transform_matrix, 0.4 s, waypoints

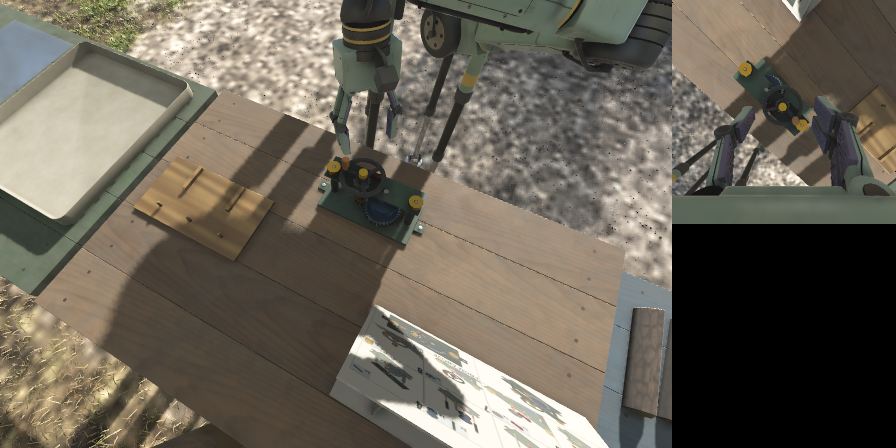R 566 -197 1071, 26 7 -96, 32 -95 2, 74. Base. Camera 928 -229 1496, -41 -4 -91, -3 100 -2
matrix: 0.910 0.324 0.258 0.566 0.317 -0.946 0.071 -0.197 0.267 0.017 -0.963 1.071; gripper: 0.074
base: 0.000 0.000 0.000

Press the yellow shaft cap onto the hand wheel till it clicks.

matrix: 0.920 0.270 0.284 0.566 0.258 -0.963 0.079 -0.197 0.295 0.000 -0.956 1.079; gripper: 0.100
